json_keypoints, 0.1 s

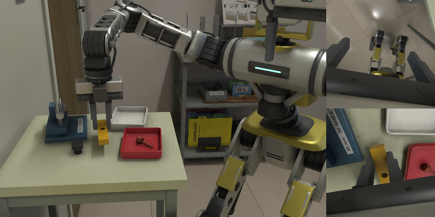R 477 -276 41, 0 0 -100, -78 63 0, 23. L 369 164 263, 0 0 -100, 0 -100 0, 110. Base. Camera 997 357 418, -71 -59 -38, -64 77 0
{"right": {"points": [476.9, -275.4, 161.3, 493.9, -289.4, 41.4, 460.1, -262.3, 41.3]}, "left": {"points": [368.8, 164.1, 382.9, 368.8, 99.0, 262.9, 368.8, 229.0, 262.8]}, "base": [0.0, 0.0, 0.000]}

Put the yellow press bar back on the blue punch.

{"right": {"points": [481.2, -300.0, 202.8, 496.1, -312.2, 82.9, 466.6, -288.5, 82.7]}, "left": {"points": [368.7, 164.0, 382.9, 368.8, 98.9, 262.9, 368.8, 228.9, 262.8]}, "base": [-0.1, 0.0, 0.000]}
